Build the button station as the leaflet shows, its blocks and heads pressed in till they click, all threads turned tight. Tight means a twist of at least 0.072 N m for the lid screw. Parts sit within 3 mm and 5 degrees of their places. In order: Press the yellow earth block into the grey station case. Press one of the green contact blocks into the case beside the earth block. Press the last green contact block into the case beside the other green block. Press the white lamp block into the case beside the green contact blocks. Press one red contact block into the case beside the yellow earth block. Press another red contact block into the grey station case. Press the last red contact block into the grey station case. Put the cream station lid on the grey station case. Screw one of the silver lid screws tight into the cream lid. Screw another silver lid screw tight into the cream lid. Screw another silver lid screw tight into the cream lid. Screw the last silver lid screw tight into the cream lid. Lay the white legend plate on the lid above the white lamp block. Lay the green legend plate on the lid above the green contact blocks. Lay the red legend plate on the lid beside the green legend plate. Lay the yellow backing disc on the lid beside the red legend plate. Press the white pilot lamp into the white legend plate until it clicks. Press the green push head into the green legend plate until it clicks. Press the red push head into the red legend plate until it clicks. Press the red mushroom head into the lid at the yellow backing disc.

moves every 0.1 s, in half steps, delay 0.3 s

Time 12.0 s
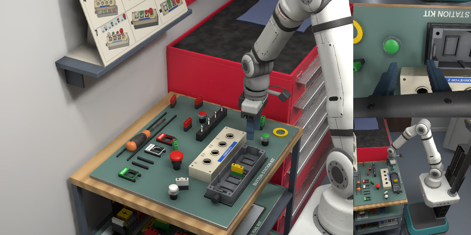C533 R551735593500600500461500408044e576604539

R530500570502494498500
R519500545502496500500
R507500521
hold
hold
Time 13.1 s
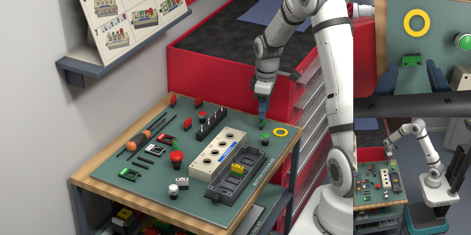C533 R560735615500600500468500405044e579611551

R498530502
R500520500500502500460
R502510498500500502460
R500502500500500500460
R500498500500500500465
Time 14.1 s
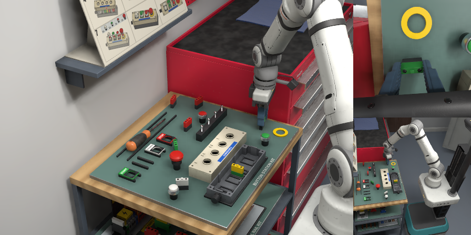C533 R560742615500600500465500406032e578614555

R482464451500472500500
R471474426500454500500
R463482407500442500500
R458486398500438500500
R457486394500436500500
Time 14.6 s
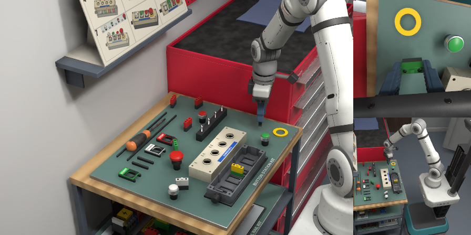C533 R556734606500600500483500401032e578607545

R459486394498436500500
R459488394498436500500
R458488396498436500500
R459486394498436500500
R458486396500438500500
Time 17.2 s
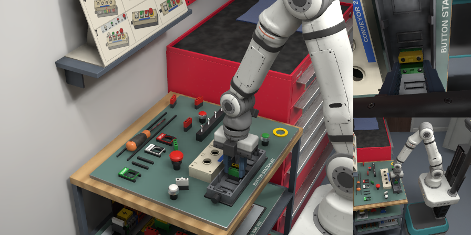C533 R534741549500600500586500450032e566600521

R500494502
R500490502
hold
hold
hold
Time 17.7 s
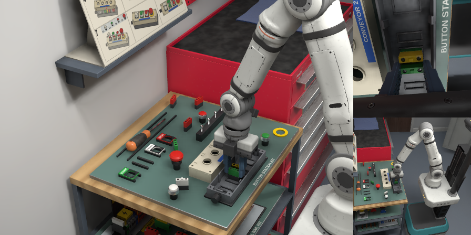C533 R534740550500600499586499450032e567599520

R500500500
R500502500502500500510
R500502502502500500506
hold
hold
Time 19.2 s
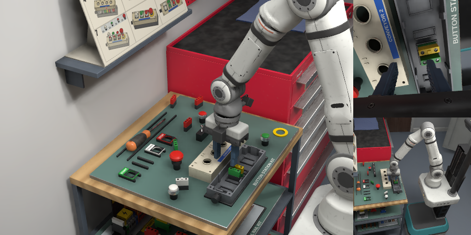C533 R523734558500600500573500432044e565600521

R415502568500550502500
R417502566500550502500
R422502563500548500500
R440502547502536500500
R462502530502522502500
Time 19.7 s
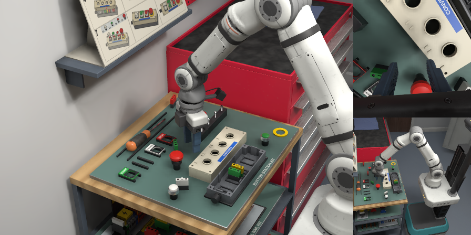C533 R500735576500600499535499406044e551611533

R482498514502510502500
hold
R500500500500500500500
hold
R502502500
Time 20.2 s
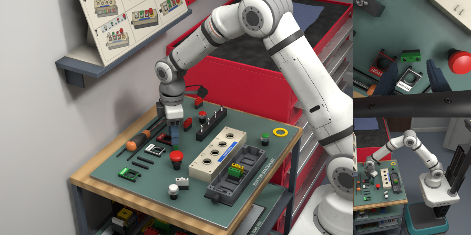C533 R490735584500600500516500401044e545616537

R500516502500504500500
R500530502500506500500
R500534502
R500526500500502500460
R500514500500502502460
R500506500500500502460
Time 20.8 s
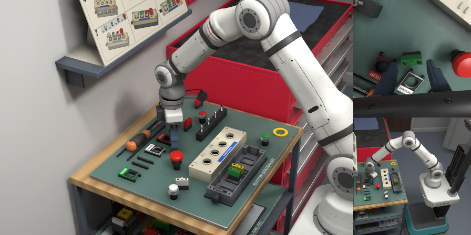C533 R490740584500600500513500401044e543619539

R502500500500500500460
R502500498500500500466
hold
R500496500
R500476500
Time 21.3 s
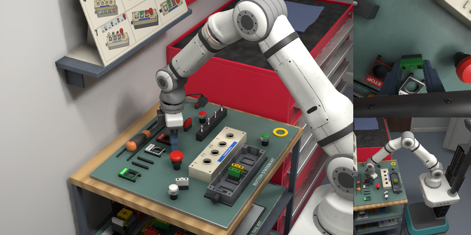C533 R491742584500600500513500401032e543620540

R502456496500498500500
R519450480500488500500
R539458462500476498500
R559470445500462498500
R573480430500452500500
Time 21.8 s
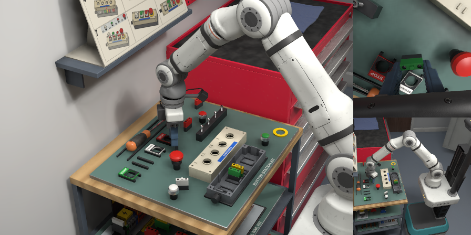C533 R492735582499600500516500401032e546615536

R580486423500448500500
R582488421500448498500
R580488421500448498500
R578488421498448498500
R578490425498450498500
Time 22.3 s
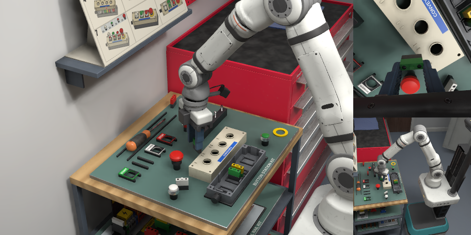C533 R511729564500600501556501417032e560602523

R571496432500456500500
R550518452500468500500
R527538473500482500500
R509546491498492498500
R502540498
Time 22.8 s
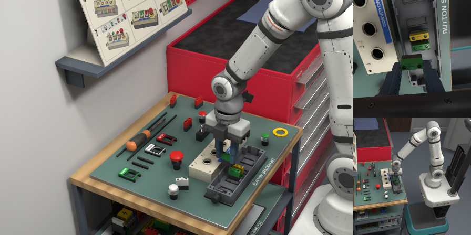C533 R530729546499600501584501446032e574595512

R500522500
R500508500
R500500500
hold
hold
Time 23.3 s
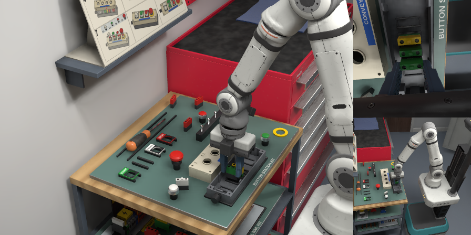C533 R531737545500600500586500449032e568598516

hold
R501506504500500502500
R503512508
R503516506
R502516502
R500516500
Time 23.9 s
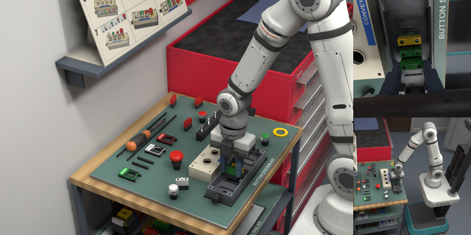C533 R531738545499600500586500449032e567598517

R500516500
R500520500
R500526500
R500528500
R500526500
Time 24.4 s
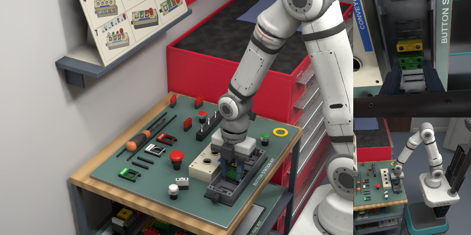C533 R532741546499600499586500449032e565599519

R500510500
R500494500
R500492500
R500492500
hold
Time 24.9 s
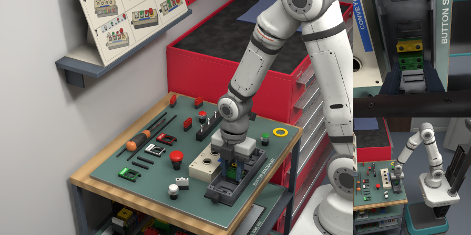C533 R532741546500600500586500449032e566599519

hold
R500500500
R500502500500500500510
R500502500500500500506
hold
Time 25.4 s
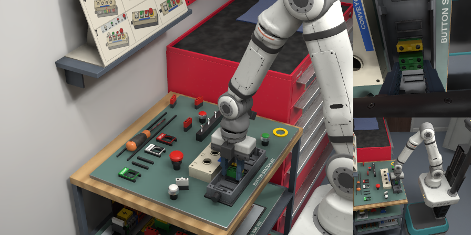C533 R532740546499600499586500449032e566599519

hold
R500496500
R500478500
R498460500500498500507
R478464497500490500500
R455480492500478500500
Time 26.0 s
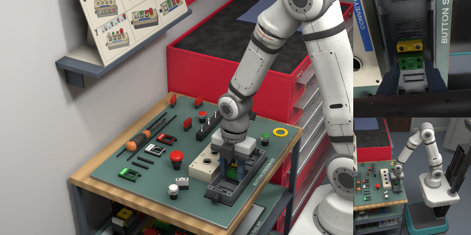C533 R532740546499600499586500449038e567598518

R421496488500462500500
R399502486500450500500
R389504482500444498500
R391504483500446500500
R417502486500460500500
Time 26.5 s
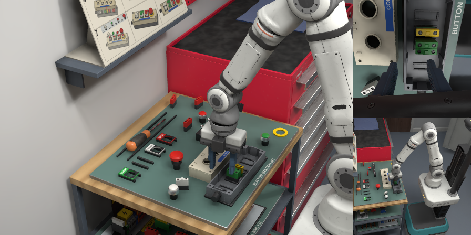C533 R519734544499600500595500469045e562599515

R447502491500474502500
R474500497500486502500
hold
R500500500
hold
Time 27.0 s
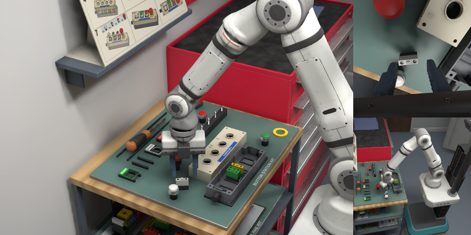C533 R498735541500600500600500506045e551604515

R500502500
R502516500500502500500
R504530500502502500500
R504534502
R502528500500500500460
R500516500500500500460
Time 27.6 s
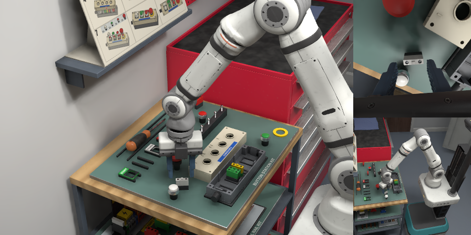C533 R497737541500600500600500506045e549606516

R500504500500500500460
R500500500500500500466
R500496500
R500478500
R506460499500504502500
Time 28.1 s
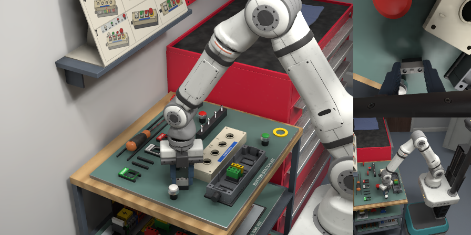C533 R498742541500600500600500505033e547607518

R533450496500518502500
R563454494500534500500
R588468491500550500500
R600484488498558500500
R598502490498554498500
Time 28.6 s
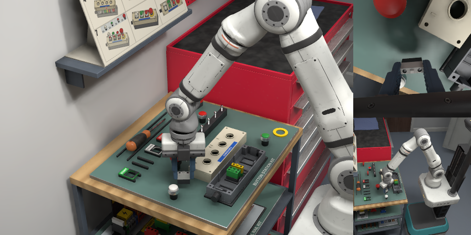C533 R502734541499600500600501496032e557601514

R582516492500546498500
R551528494500530498500
R523532497
R506522499500504500500
R500508500500502500500
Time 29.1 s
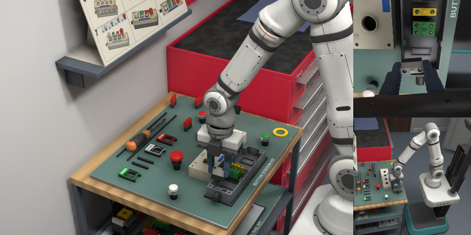C533 R525733538500600500588501452032e569596511

hold
R500500500
hold
R500502500498498502500
R498506500496498503500
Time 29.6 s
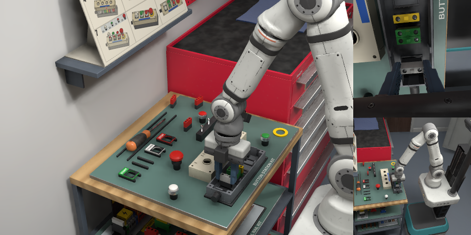C533 R527737538500600500586500449032e567597513

R498510500
R500512500
R500514500498500500500
R500516500
R500520500
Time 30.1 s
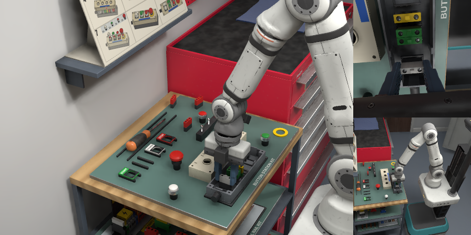C533 R527738538499600498587500450032e565598514

R500526500
hold
hold
R500510500
R502496500
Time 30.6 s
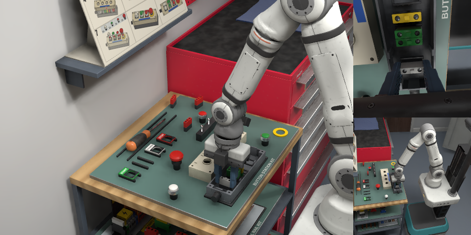C533 R527740538499600498587500450032e564599515

R502492500
hold
hold
hold
R500496502502500500500
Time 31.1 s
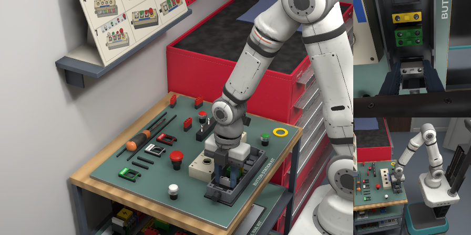C533 R527739538499600497587500450032e565598515

R500498504
R501502504504500499500
R500506504
R500510502504500499500
R500510502
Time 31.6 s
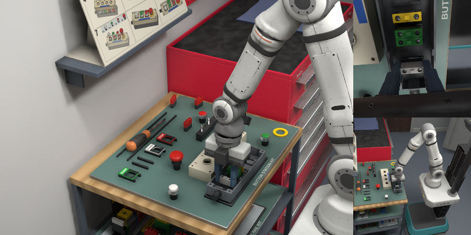C533 R527739538499600498587500450032e565599515

R500508504
hold
hold
R500502502
R500500500500500502510
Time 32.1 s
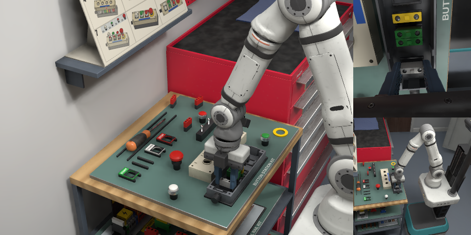C533 R527741538500600500587500450032e563599515

R500500500500500502506
hold
hold
R500496500
R502476500
R500456504500502500506
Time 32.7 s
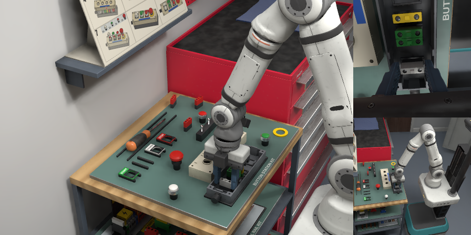C533 R527741538499600500587500450038e563599515

R493456521500514500500
R484468544498528500500
R475486575498544500500
R470498595500556498500
R467504605500564498500
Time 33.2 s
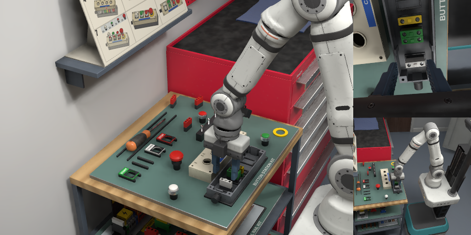C533 R525733543499600499581500441044e569597513

R465504606500564500500
R465504606502564500500
R465504604502564500500
R465504604502564500500
R467504605500564500500
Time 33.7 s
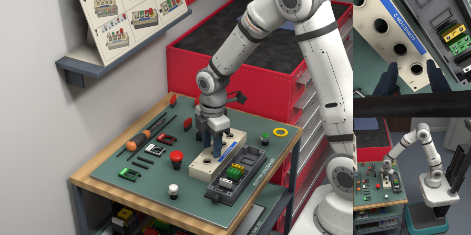C533 R516733570500600499537499407044e561604528

R467504605500564500500
R465504604502564500500
R465504603502562500500
R468502595502558500500
R477502572502546500500
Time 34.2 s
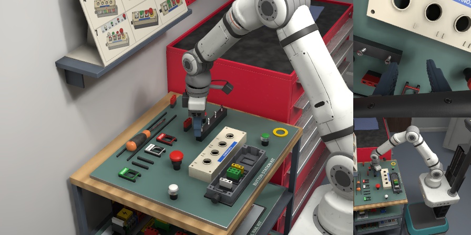C533 R507734598500600499478500402044e553615544

R484502546502530500500
R493500521500514502500
hold
R500498500
hold
